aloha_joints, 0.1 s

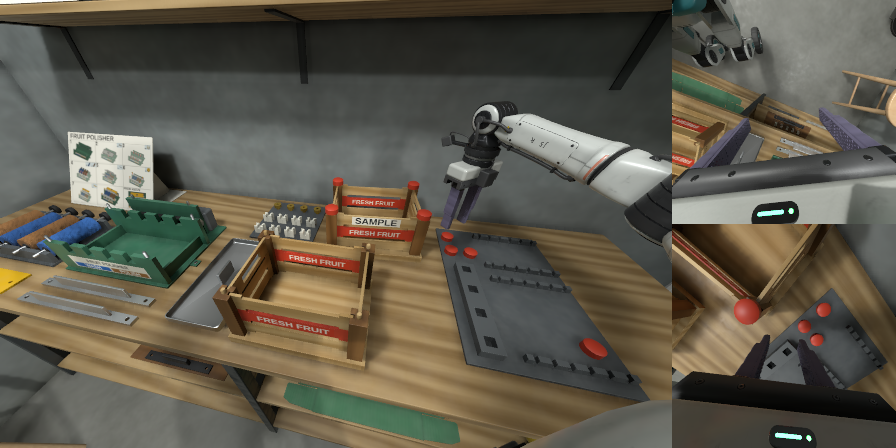R joints 94 61 -86 65 -91 99 -3, 510 -503 160, -1 1 -100, 11 -99 -1, 52. L joints 149 68 -125 104 114 -105 33, 381 381 298, 0 0 -100, 0 100 0, 128. Torso joints 339. Base. Camera 152 -29 523, 75 -27 -60, -34 -94 0
[2.594, 1.179, -2.186, 1.813, 1.996, -1.829, 0.573, 1.00, 1.643, 1.073, -1.493, 1.136, -1.591, 1.722, -0.048, 0.40, 0.339, 0.000, 0.000, 0.000]

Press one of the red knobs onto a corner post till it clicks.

[2.594, 1.179, -2.186, 1.813, 1.996, -1.829, 0.573, 1.00, 1.572, 1.038, -1.504, 0.972, -1.605, 1.630, -0.252, 0.40, 0.339, 0.000, 0.000, 0.000]
